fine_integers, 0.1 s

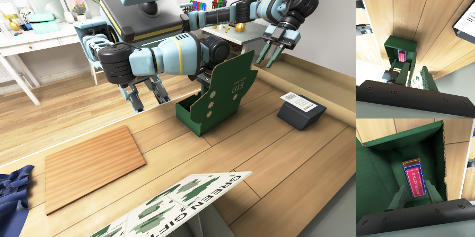R 545 -7 88, -1 1 -100, -100 3 1, 49. L 630 193 216, -3 -55 -84, 100 -3 -1, 32. Base. Camera 888 -439 503, -57 44 -69, 63 77 -2
54540,-688,8802,21889,-22532,-180,4906,63024,19280,21590,19254,18708,-5877,3189,0,0,0

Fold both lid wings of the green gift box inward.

54536,-2999,12699,22227,-22873,-812,4606,62989,19286,21606,19254,18706,-5871,3189,11,8,6
